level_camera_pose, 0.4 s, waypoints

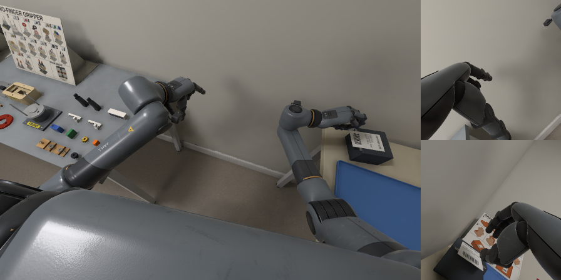R 507 525 367, 80 59 -11, 59 -80 -6, 32, tips 17 23 123, 26 71 124, 6 71 124, -13 40 67. L -66 455 406, 14 96 23, -52 27 -81, 71, tips 17 13 122, 29 -105 124, 6 -44 75, -13 -40 66. Base. Camera 670, 0 87 50, 100 0 0
R627631342580559489559420494032t500500500i500500500m500500500r500500500 L484614351514596523448527419071t500500500i500500500m500500500r500500500 B500500500

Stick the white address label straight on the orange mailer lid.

R631640340580559484557419489032 Lt500499500i500499500m500500499
